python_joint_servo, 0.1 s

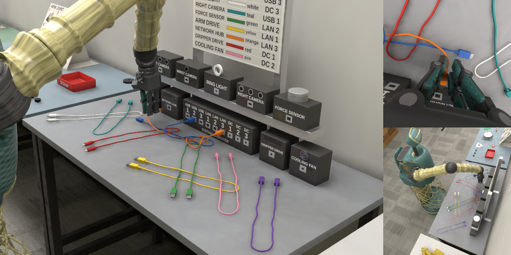R joints 118 -1 36 86 -51 -45 64, 801 94 55, 9 -1 -100, 10 99 0, 15. Torso joints 644. Camera -379 -1265 751, 66 64 -39, 70 -71 1
arm.servo_j([2.065, -0.021, 0.636, 1.498, -0.884, -0.780, 1.116])
arm.gripper.move(0.015)
torso.move(0.644)

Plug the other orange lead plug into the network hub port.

arm.servo_j([2.052, -0.019, 0.638, 1.468, -0.878, -0.794, 1.095])
arm.gripper.move(0.000)
